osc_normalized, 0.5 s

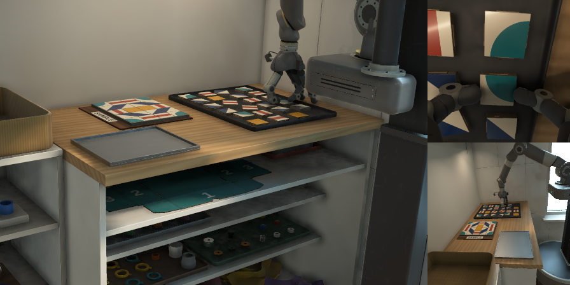R 589 -233 14, 0 1 -100, -5 -100 -1, 41, tips 0 -35 158, 30 111 167, 0 30 160, -30 111 167. Base. Camera -820 1243 498, 73 -61 -30, -63 -78 4

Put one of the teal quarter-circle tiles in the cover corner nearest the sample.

[0.002, 0.000, 0.093, 0.000, 0.000, 0.000, 0.65, 0.000, 0.015, -0.005, 0.000, -0.041, 0.027, 0.000, -0.022, -0.008, 0.000, -0.041, 0.027, 0.000, 0.000, 0.000]
